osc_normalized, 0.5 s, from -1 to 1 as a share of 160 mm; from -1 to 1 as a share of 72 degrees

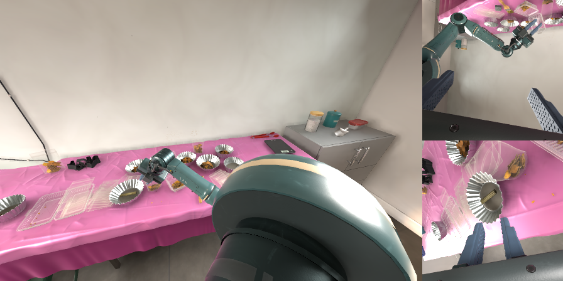R 570 -321 171, 65 9 -76, -69 -35 -63, 25. L 351 91 425, 1 -96 -27, 99 -2 11, 110. Camera 77 -78 634, 45 -74 -49, -85 -52 0

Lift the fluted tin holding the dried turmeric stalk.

[0.237, 0.044, -0.468, 0.083, 0.080, -0.115, 0.55, 0.000, 0.000, 0.000, 0.000, 0.000, 0.000, -1.00]
